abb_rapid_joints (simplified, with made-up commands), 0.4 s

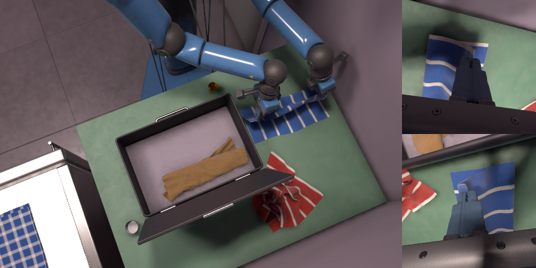R joints -52 17 76 -18 -90 -37, 423 107 109, 26 -16 -95, -96 1 -26, 1. L joints 14 -9 106 -9 -79 -101, 427 342 108, 25 23 -94, 96 2 27, 3. Torso joints 798. Base. Camera 674 -210 1339, -21 8 -97, 37 93 0
T_ROB_R: MoveAbsJ [-51.5,16.6,75.9,-17.6,-90.3,-36.8], v10, fine, tool0;
T_ROB_R: g_MoveTo 1.4;
T_ROB_L: MoveAbsJ [14.4,-9.0,105.7,-9.5,-79.0,-100.9], v10, fine, tool0;
T_ROB_L: g_MoveTo 2.6;
Set_torso [797.6];
Set_base [0.0,0.0,0.0];

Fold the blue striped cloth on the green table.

T_ROB_R: MoveAbsJ [-51.7,19.1,66.8,-22.7,-83.4,-33.6], v100, fine, tool0;
T_ROB_R: g_MoveTo 0.0;
T_ROB_L: MoveAbsJ [14.2,-8.0,100.0,-8.8,-70.1,-99.1], v80, fine, tool0;
T_ROB_L: g_MoveTo 0.0;
Set_base [-0.1,0.0,0.0];
